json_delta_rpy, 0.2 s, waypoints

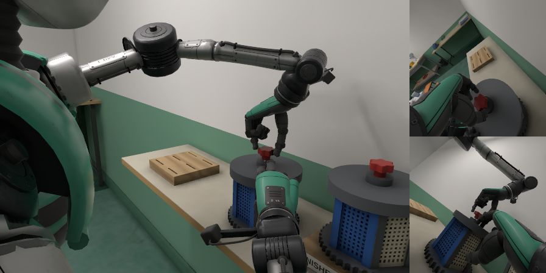R 502 25 119, 48 68 -55, 31 46 83, 70, tips 15 4 125, 23 89 125, 6 89 125, -10 40 66, -21 39 59. L 561 111 191, -1 1 -100, 28 -96 -2, 29, tips 15 -16 124, 14 -78 126, 6 -43 74, -10 -40 66, -22 -39 60. Base. Camera 153 -441 413, 39 88 -28, 91 -41 -1

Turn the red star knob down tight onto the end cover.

{"right": {"position": {"x": 0.4, "y": -0.8, "z": -10.3}, "rotation": {"roll": -1.2, "pitch": 1.1, "yaw": -0.2}, "grip": 0.58, "thumb": {"thumb_x": 0.1, "thumb_y": 0.0, "thumb_z": 0.0}, "index": {"index_x": -0.8, "index_y": -12.0, "index_z": 1.0}, "middle": {"middle_x": 1.0, "middle_y": -9.0, "middle_z": 0.0}, "ring": {"ring_x": 0.0, "ring_y": 0.0, "ring_z": 0.2}, "little": {"little_x": 0.2, "little_y": 0.0, "little_z": 0.0}}, "left": {"position": {"x": 1.1, "y": 0.0, "z": -0.9}, "rotation": {"roll": 0.0, "pitch": 0.1, "yaw": 0.0}, "thumb": {"thumb_x": 0.1, "thumb_y": 0.3, "thumb_z": 0.0}, "index": {"index_x": 0.0, "index_y": -0.6, "index_z": 0.0}, "middle": {"middle_x": 0.0, "middle_y": -0.5, "middle_z": -0.2}, "ring": {"ring_x": 0.0, "ring_y": 0.2, "ring_z": -0.2}, "little": {"little_x": 0.2, "little_y": 0.0, "little_z": 0.0}}, "base": {"forward": 0.0, "left": -0.1, "turn_left": 0.0}}
